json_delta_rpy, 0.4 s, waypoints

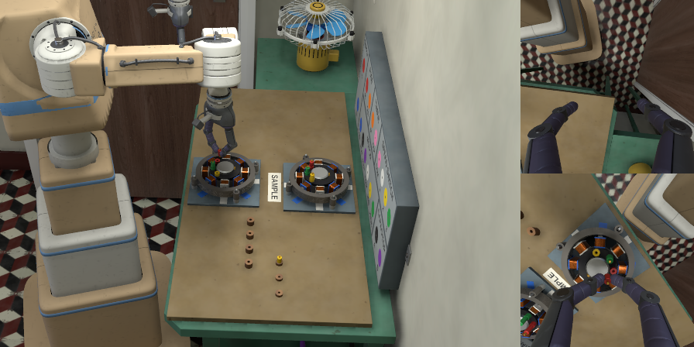R 359 -135 934, 0 -1 -100, -53 85 -1, 6, tips 0 -11 146, 0 11 146. L 342 273 986, 0 0 -100, 12 99 0, 89, tips 0 53 146, 0 -52 147. Base. Camera 62 -1450 2049, 22 72 -66, 96 -27 3

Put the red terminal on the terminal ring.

{"right": {"position": {"x": -2.1, "y": 15.0, "z": -14.8}, "rotation": {"roll": 0.1, "pitch": 0.0, "yaw": 2.6}, "grip": 0.00, "thumb": {"thumb_x": 0.0, "thumb_y": 7.8, "thumb_z": -3.3}, "index": {"index_x": 0.0, "index_y": -11.9, "index_z": -5.2}}, "left": {"position": {"x": 0.0, "y": -0.5, "z": 0.2}, "grip": 0.70, "thumb": {"thumb_x": 0.0, "thumb_y": 1.0, "thumb_z": -0.2}, "index": {"index_x": 0.0, "index_y": 0.4, "index_z": 0.0}}, "base": {"forward": 0.0, "left": 0.1, "turn_left": 0.0}}
